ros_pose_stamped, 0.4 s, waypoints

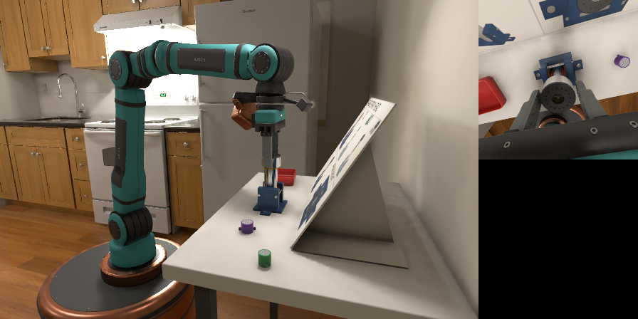R 603 -363 124, 0 0 -100, -30 -96 0, 54. Camera 566 -1076 285, -6 97 -22, 100 5 -2
pose: {position: {x: 0.6029, y: -0.3635, z: 0.1245}, orientation: {x: 0.989, y: -0.150, z: 0.001, w: 0.001}}
gripper: {position: 0.0538}

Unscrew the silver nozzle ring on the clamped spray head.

pose: {position: {x: 0.6034, y: -0.3636, z: 0.1245}, orientation: {x: 0.989, y: -0.149, z: 0.000, w: 0.000}}
gripper: {position: 0.0050}
